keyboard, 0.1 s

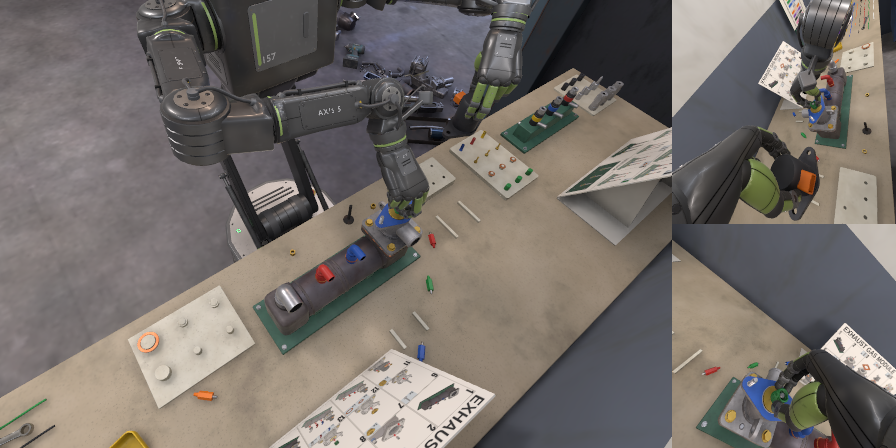R 170 602 428, -1 100 0, 58 1 -81, 14, tips 15 32 124, 23 61 125, 6 62 126, -10 42 58, -21 41 52. L 311 487 602, 1 100 0, 16 0 99, 44, tips 15 -15 124, 23 -75 125, 6 -75 125, -10 -43 56, -22 -42 51. Base. Camera 821, 5 85 53, 100 -6 0

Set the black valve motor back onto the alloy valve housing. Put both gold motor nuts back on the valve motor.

R> x14 L> x15
